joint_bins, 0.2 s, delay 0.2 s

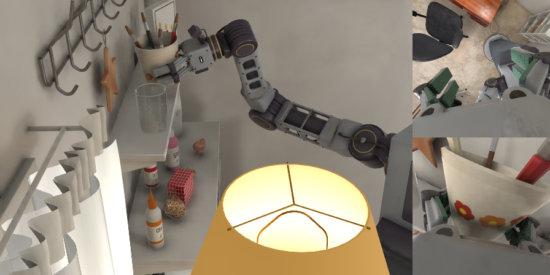R joints 40 86 14 109 49 -86 30, 488 -643 382, 81 -54 -25, -54 -84 6, 98. L joints 5 144 40 91 -26 115 -144, 334 255 376, 0 0 -100, 0 -100 0, 112. Torso joints 490. Camera 1270 422 934, -57 -65 -50, -73 68 -4

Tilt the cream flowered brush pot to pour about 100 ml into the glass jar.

105 148 143 126 147 132 133 182 128 128 128 127 128 128 128 255 128
